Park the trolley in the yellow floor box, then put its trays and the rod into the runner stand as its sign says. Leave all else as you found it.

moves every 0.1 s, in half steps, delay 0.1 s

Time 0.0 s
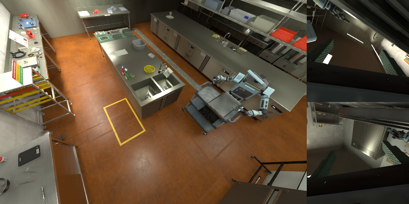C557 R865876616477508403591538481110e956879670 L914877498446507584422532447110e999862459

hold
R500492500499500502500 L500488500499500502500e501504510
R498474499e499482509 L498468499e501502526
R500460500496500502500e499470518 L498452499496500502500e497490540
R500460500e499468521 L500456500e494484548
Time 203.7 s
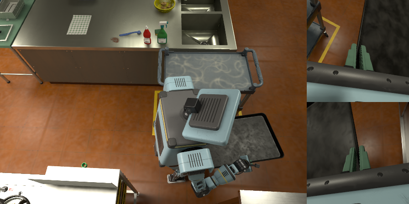C560 R665896347564572526514522403009e562877299 L635896438569572495515479403009e524881450

R505394520 L507394522
R507394518 L509394519
R507392516 L509392515
R509392513 L509390513
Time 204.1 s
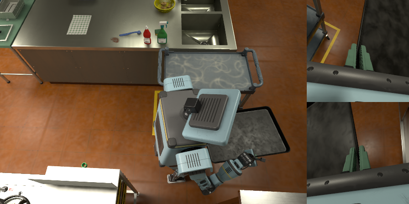C560 R666874351564572526514522403009e572875303 L637874442569572495515479403009e535880453

R511388509 L511384511
R512386505 L512384507
R512388503498498496500 L514386503
R510404501 L512400501
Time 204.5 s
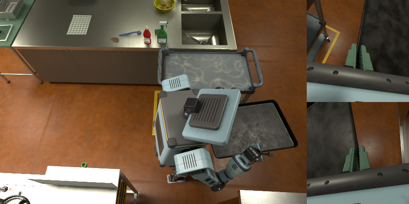C560 R669851353564572526514522403009e587868308 L639852444569572495515479403009e554875455

R506444502 L506442502
hold
L498494500
L498492500502502498500
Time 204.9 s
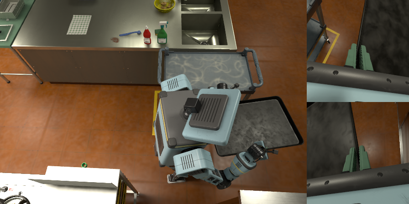C560 R670842353565572526514522403009e596863310 L641842444570572495515479403009e566870455

hold
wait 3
R498494498
hold
hold
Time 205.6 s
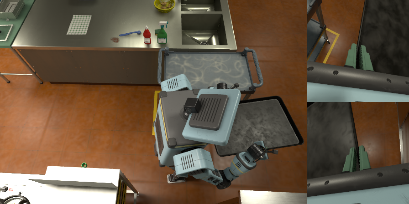C560 R670842353565572526514522403009e596863310 L641842444570571495515479403009e566870455

R498496500500498498500
hold
hold
Le502494528
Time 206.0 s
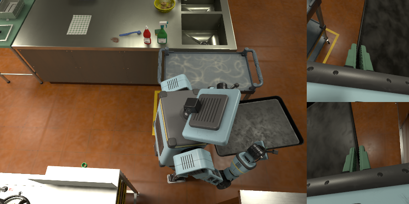C560 R670842353565571526514522404009e596863310 L641841444570571495514479403009e566870455

L500496500e500488560
Le501480576
Le501474580
Le499470580
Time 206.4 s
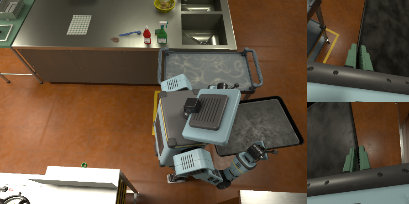C560 R670841353565571526514523404009e596863310 L641841444570571495515479403009e566868465

Le501464578
Le501460576
Le501456572
Le502450568
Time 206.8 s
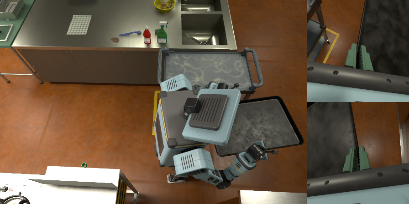C560 R670842353565571526514523404009e596863310 L641842444570571495515479403009e565861481

Le502448564
Le502446558
Le502462538
hold
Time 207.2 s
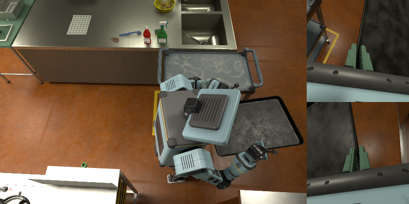C560 R670842353565571526514523404009e596863310 L641842444570571495515479403009e565850495

hold
hold
hold
Re506490470
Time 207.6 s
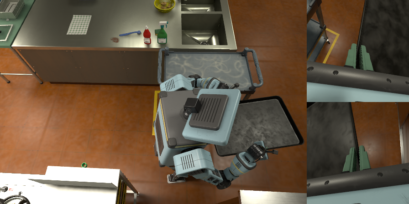C560 R670841353565571526514523404009e596863310 L641842444570571495515479403009e566848497

Re514478441
Re518468431
Re518466431
Re518460435
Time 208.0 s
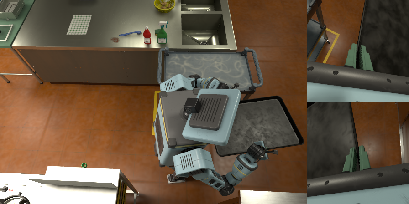C560 R670842353565571526514523404009e598859301 L641842444570571495515479403009e565848497

Re516458439
R498496500498496498500e516452443
Re513458451
hold
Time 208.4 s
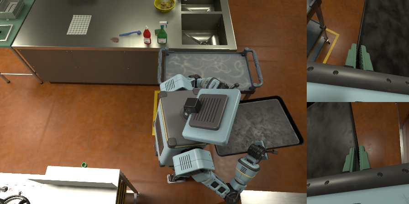C560 R670842353565571527515522404009e601850288 L641842444570571495515479403009e566848497

hold
hold
hold
B497502500
B492506500
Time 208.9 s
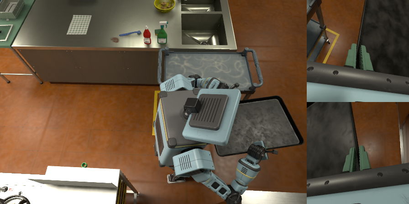C560 R670842353565571527515522404009e602848285 L641842444570571495515479403009e566848497

B488510499
B484513499
B479516499
L498496500 B476519499
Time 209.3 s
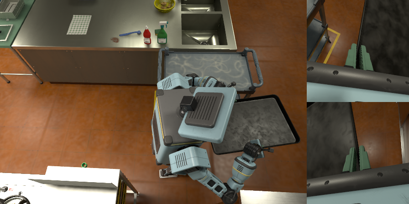C560 R664842357565571526515522404009e597848288 L635842448570571495514479403009e561848500

B472522499
B468525498
R494496502 B465527498
B462530498
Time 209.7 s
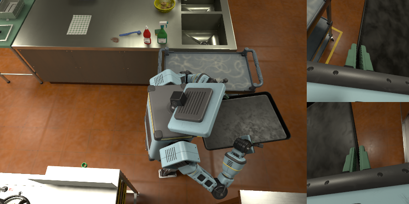C560 R650842364565571526514523404009e583848295 L621842455570571495514479403009e548848507

B460532498
B457534498
B455535498
B453537497
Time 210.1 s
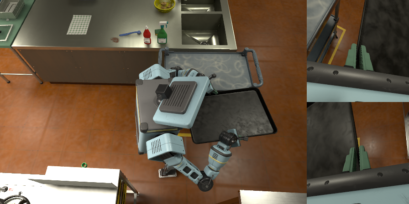C560 R630842375566571526514523404009e563848306 L602842466570571494513479403009e530848518

B452538497
B451539497
B451539498
B450539498
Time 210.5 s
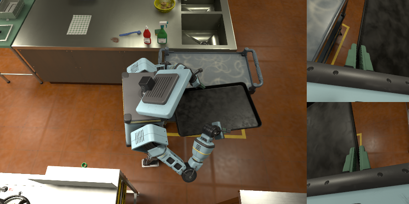C560 R606842387566571525513523403009e540848319 L579841479570571494512479403009e508848531

B450539498
B451539497
B452538497
B453537497
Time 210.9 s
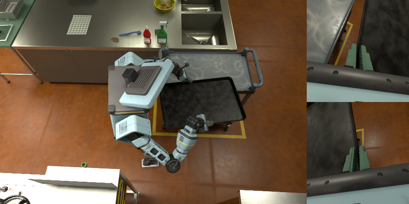C560 R582841401566571525512523403009e516848333 L556841493570571493512479403009e485848545

B455535498
B458534498
B460532498
B462530498
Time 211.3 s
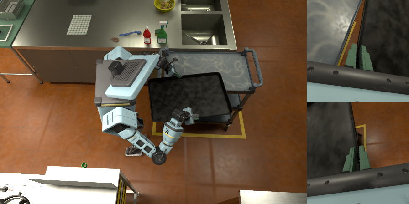C560 R561841413566571524511523403009e494848346 L535841505570571493511479403009e465848558

B465527498
B468525498
B472522499
B476519499
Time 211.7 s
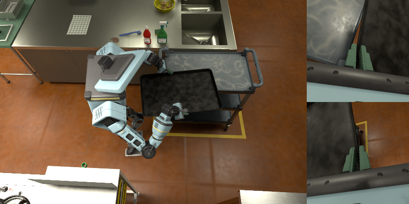C560 R545841422566571524511522403009e476848356 L519841514570571492510479403009e449848569

B480516499
B484513499
R500498498498498500500 B488509499
B493506500
